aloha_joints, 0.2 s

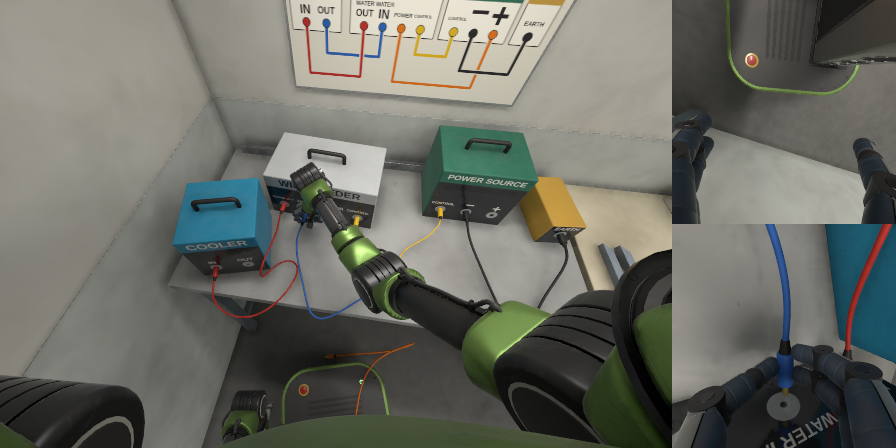R joints -24 32 61 -14 -99 -51, 638 37 928, 20 40 -90, 22 87 44, 9, tips 0 -12 144, 12 15 146, -12 13 147. L joints -11 -35 80 7 -85 8, 36 216 653, -1 0 -100, -100 0 1, 126, tips 0 75 145, 12 -74 147, -12 -74 147. Torso joints 729. Base. Head -7 57. Camera 101 -7 1722, 53 -6 -84, -12 -99 0
[-0.193, -0.616, 1.402, 0.125, -1.490, 0.136, 1.00, 0.000, 0.075, 0.145, 0.012, -0.074, 0.147, -0.012, -0.074, 0.147, -0.411, 0.564, 1.073, -0.242, -1.729, -0.886, 0.07, 0.000, -0.012, 0.144, 0.012, 0.015, 0.146, -0.012, 0.013, 0.147, 0.729, 0.000, 0.000, 0.000, -0.119, 1.001]

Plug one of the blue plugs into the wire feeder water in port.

[-0.194, -0.615, 1.402, 0.125, -1.491, 0.136, 1.00, 0.000, 0.075, 0.145, 0.012, -0.074, 0.147, -0.012, -0.074, 0.147, -0.410, 0.566, 1.071, -0.243, -1.728, -0.886, 0.00, 0.000, 0.016, 0.129, 0.012, -0.009, 0.134, -0.012, -0.013, 0.133, 0.730, 0.000, 0.000, 0.000, -0.118, 1.001]
